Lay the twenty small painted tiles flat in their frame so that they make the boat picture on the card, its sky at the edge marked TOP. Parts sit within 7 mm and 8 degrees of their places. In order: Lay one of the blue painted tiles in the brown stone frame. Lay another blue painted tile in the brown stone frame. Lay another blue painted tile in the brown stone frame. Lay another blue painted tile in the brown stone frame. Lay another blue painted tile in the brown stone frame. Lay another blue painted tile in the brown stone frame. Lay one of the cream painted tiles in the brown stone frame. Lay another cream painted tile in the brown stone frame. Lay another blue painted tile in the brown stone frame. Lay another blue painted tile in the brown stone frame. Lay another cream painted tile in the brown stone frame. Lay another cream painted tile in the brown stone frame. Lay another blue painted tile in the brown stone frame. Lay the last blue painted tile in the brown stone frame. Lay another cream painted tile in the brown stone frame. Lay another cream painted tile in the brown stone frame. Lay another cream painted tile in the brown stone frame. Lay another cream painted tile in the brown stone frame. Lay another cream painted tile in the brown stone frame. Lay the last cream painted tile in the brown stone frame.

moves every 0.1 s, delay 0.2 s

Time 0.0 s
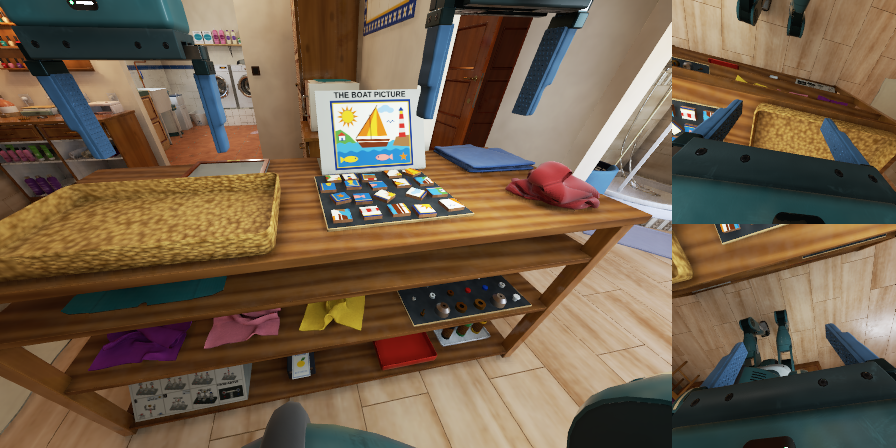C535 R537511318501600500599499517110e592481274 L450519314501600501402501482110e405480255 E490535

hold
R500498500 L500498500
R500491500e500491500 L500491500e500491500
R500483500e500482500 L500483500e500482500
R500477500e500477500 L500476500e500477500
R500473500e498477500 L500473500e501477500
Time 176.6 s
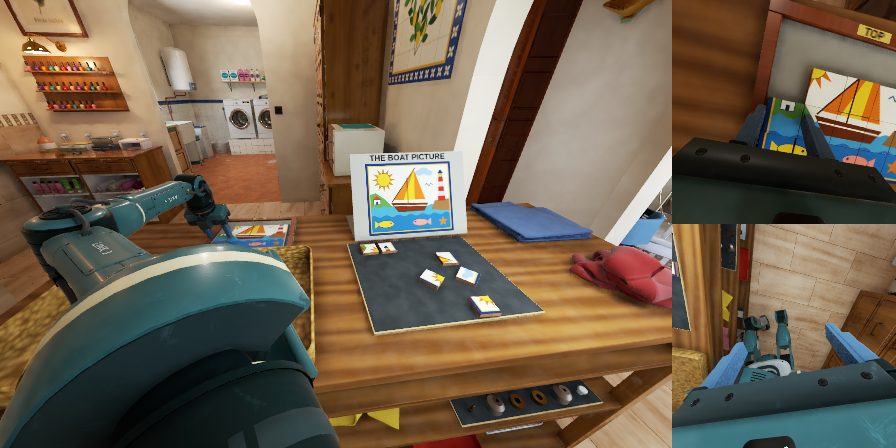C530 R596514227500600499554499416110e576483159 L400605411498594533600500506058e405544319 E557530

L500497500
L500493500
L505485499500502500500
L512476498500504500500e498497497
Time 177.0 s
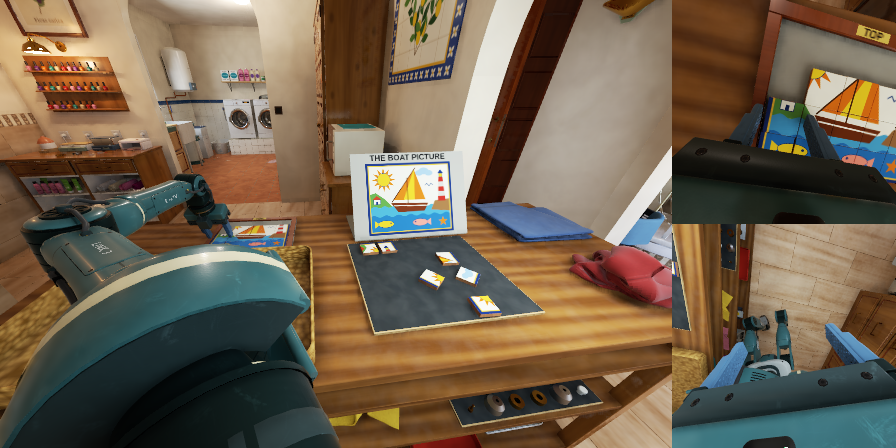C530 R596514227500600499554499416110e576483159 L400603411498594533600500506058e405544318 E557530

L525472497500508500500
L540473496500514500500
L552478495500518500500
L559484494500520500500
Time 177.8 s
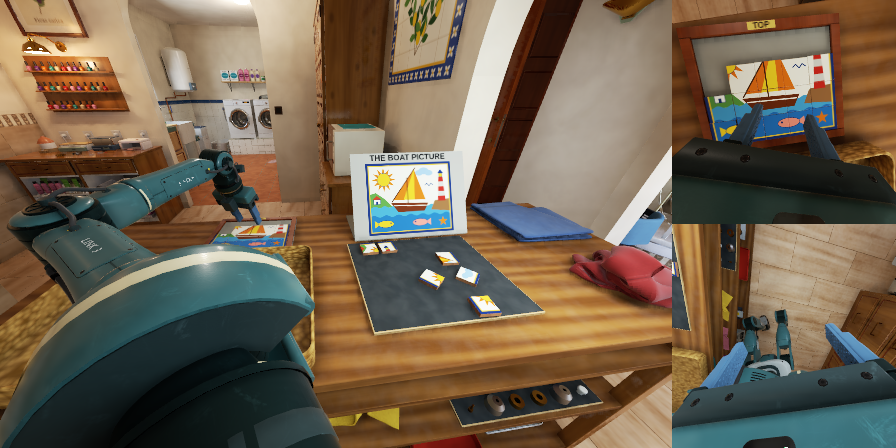C530 R596513227500600499554499416110e576483159 L436588407511594531594500465058e405541319 E557530

L564500493500522500500
L563501493500522500500
L562501493500521500500
L562500492500521500500
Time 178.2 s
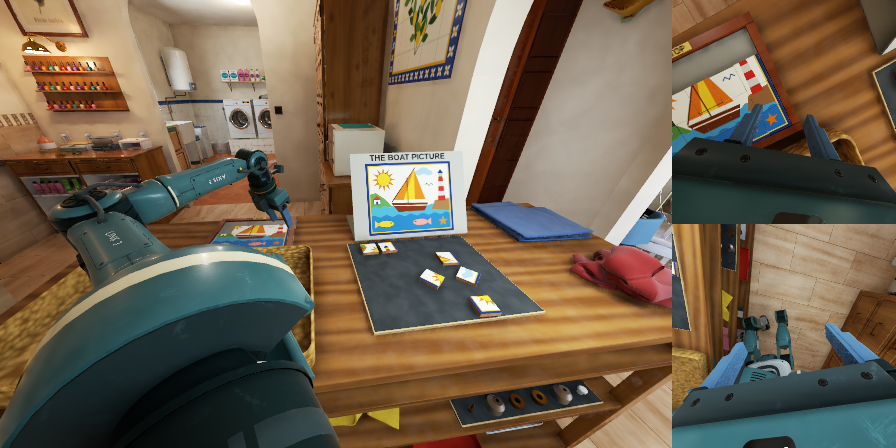C530 R596513227500600499554499416110e576483159 L462588404520594526578501437058e411541327 E557530

L563500492500521499500
L563500492500521499500
L562501493500521500500
L562501492500521500500
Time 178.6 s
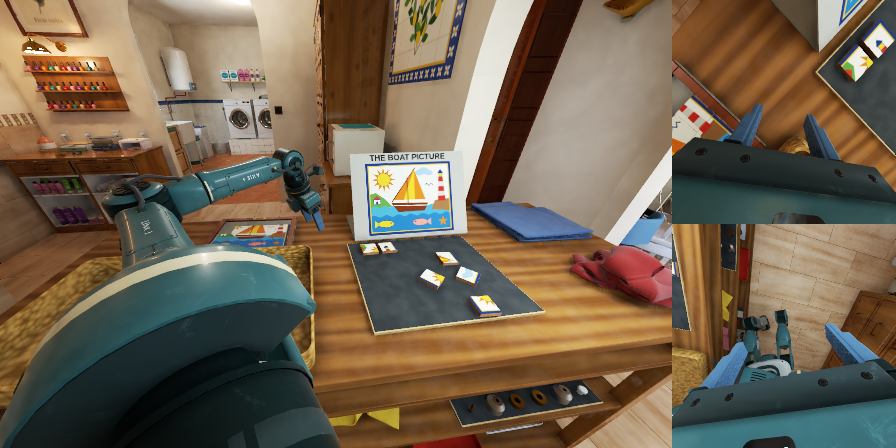C530 R596513227500600499554499416110e576483159 L489588401527594519555501417058e421541338 E557530

L561506492500521500500
L559512493500520499500
L550518494500517499500
L537523495500512500500
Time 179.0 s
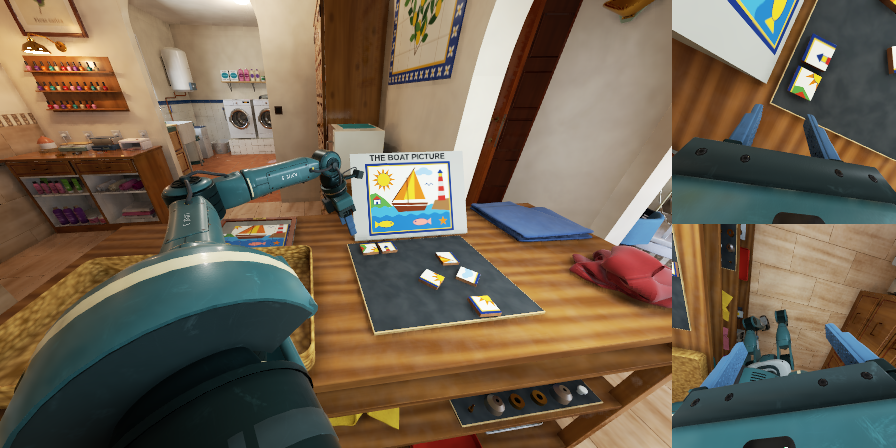C530 R596513227500600499554499416110e576483159 L515590398531594510527501404058e437543348 E557530

L522522497500507500500
L510518499500504500500
L503510500e502499502
L500504500e499497500
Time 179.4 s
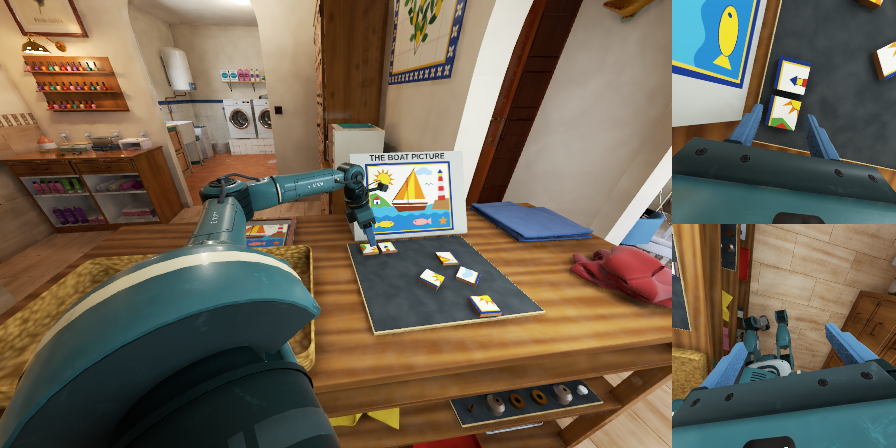C530 R596513227500600499554499416110e576483159 L526599396532595506514501401058e446546352 E557530

L500500500
hold
hold
hold
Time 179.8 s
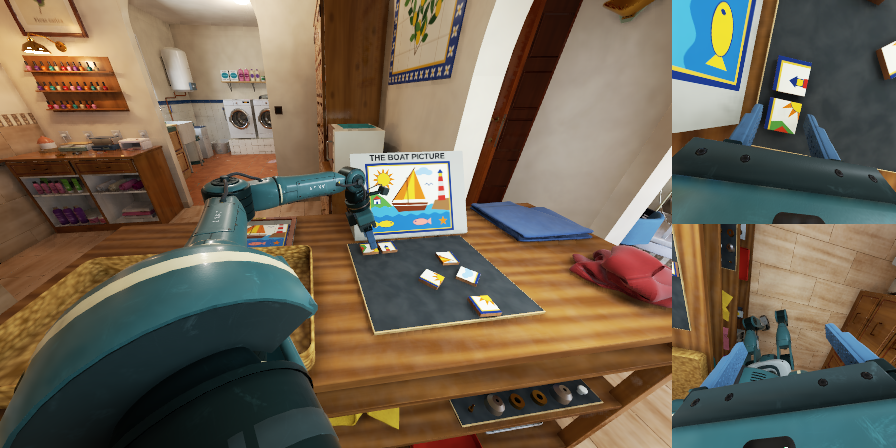C530 R596513227500600499554499416110e576483159 L526600396532594506514501401058e446545352 E557530

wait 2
L500502500
L500505500
L500509500
L500512499
L501510499
